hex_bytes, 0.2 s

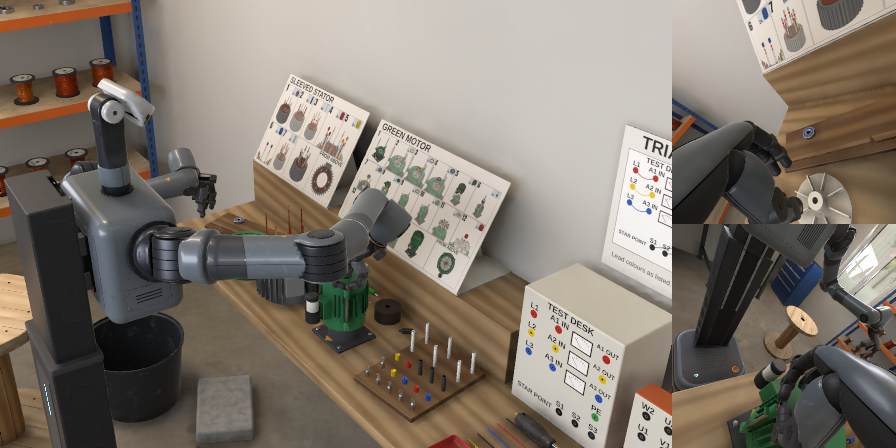R 28 1107 1703, 0 100 0, -95 0 32, 0, tips 17 34 108, 25 54 109, 6 45 64, -14 42 58. L -387 1173 2235, 0 100 0, -21 0 -98, 36, tips 17 -20 123, 26 -73 125, 6 -73 125, -13 -40 67. Base. Camera 1292, 0 48 88, 100 0 0

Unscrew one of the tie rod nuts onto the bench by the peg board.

80B80C7FE7E580631DFFF8008008008008008008008008008008008007FE7FB7FE8008008009EE800800800800800800800800800800800800800800800
